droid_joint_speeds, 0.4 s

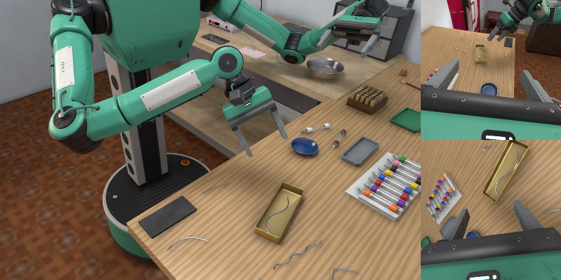R joints 67 24 -59 99 -134 88 -89, 696 -57 1013, 54 17 -83, -39 -82 -42, 80. L joints 45 40 -9 93 106 -85 130, 639 270 1143, 22 -92 -33, -97 -20 -11, 110. Torso joints 625. Camera 1115 -547 1500, -63 49 -60, 61 79 0

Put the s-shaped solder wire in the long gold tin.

done
